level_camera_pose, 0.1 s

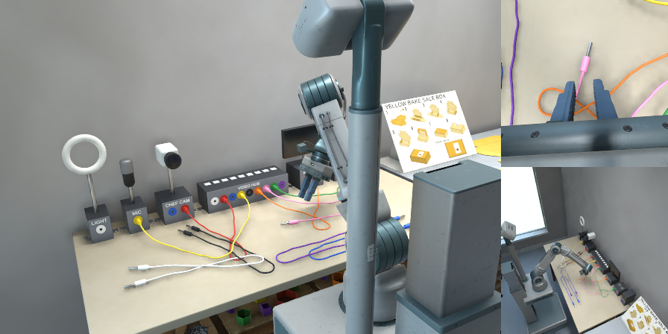R 141 613 1335, -43 87 -25, -51 0 86, 22. Base. Camera 703, -2 35 94, 100 6 0
R535653584457587475449500586022 B500500500

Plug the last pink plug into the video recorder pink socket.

R533657582456588480457499590022
